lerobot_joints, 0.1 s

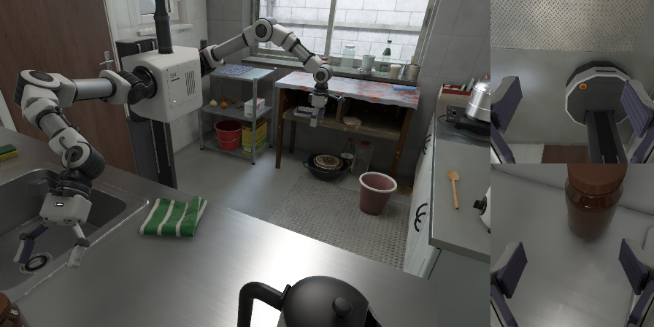R joints 158 73 77 -130 -50 86, 499 -875 126, 32 -77 -55, -92 -39 0, 91. L joints 123 0 68 0 -55 0, 680 247 47, 0 0 -100, 0 -100 0, 96. Torso joints 643. Camera 1020 -1051 582, -41 76 -50, 88 48 1
{"right_j1.pos": 157.6, "right_j2.pos": 73.0, "right_j3.pos": 76.6, "right_j4.pos": -129.6, "right_j5.pos": -50.3, "right_j6.pos": 86.2, "right_grip.pos": 95, "left_j1.pos": 122.6, "left_j2.pos": 0.2, "left_j3.pos": 67.8, "left_j4.pos": 0.0, "left_j5.pos": -54.6, "left_j6.pos": -0.1, "left_grip.pos": 100, "t1.pos": 643.4}

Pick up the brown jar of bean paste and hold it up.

{"right_j1.pos": 153.3, "right_j2.pos": 71.7, "right_j3.pos": 70.4, "right_j4.pos": -132.9, "right_j5.pos": -46.0, "right_j6.pos": 90.1, "right_grip.pos": 95, "left_j1.pos": 122.5, "left_j2.pos": 0.2, "left_j3.pos": 67.7, "left_j4.pos": -0.1, "left_j5.pos": -54.7, "left_j6.pos": -0.1, "left_grip.pos": 100, "t1.pos": 643.4}
